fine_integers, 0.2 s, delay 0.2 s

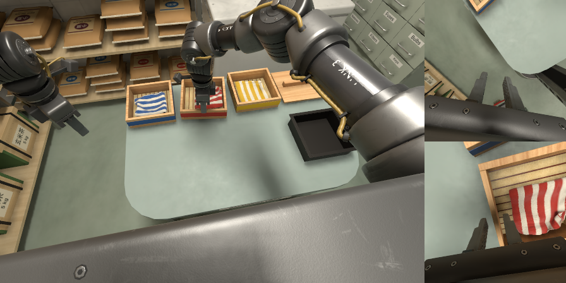R 610 -69 85, 0 0 -100, 99 -14 0, 30. L 459 281 260, 0 -1 -100, -76 -64 0, 31. Camera 115 -12 687, 48 -9 -87, -18 -98 0
61032,-6896,8528,23687,20595,28,3005,45919,28093,25992,28420,-13205,119,3103

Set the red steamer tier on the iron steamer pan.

61039,-6778,5762,23674,20592,43,3005,45919,28098,25989,28418,-13204,118,3103
